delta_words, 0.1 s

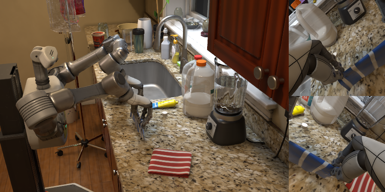R -27 714 1204, 2 100 1, 97 -2 23, 0, tips 17 39 134, 25 50 134, 7 50 135, -11 51 132. L -62 714 1374, 2 100 0, -99 2 -16, 0, tips 17 -41 135, 26 -52 135, 3 -50 134, -11 -50 131. Camera 1730, -1 44 90, 100 3 0

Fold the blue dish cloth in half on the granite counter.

R left 23 up 26 near 5 tipaway 0t505538480i492480489m498489493 L left 23 up 25 near 5 tipaway 0t505460479i492522488m503510494r500499501
